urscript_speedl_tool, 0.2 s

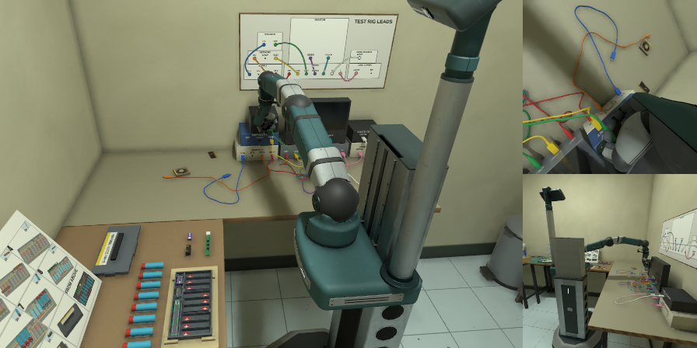R 59 659 1483, 54 78 31, -80 59 -9, 0, tips 19 34 106, 19 54 109, 7 46 63. Base. Camera 1633, 1 51 86, 100 -2 0

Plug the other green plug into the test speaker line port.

speedl(in_tool([0.000, 0.000, 0.000, 0.00, 0.00, 0.00]), a=5)
rq_move(243)
set_thumb([-0.001, -0.026, 0.005])
set_index([-0.003, 0.030, 0.004])
set_middle([0.000, 0.000, 0.000])
set_base([0.000, 0.000, 0.00])
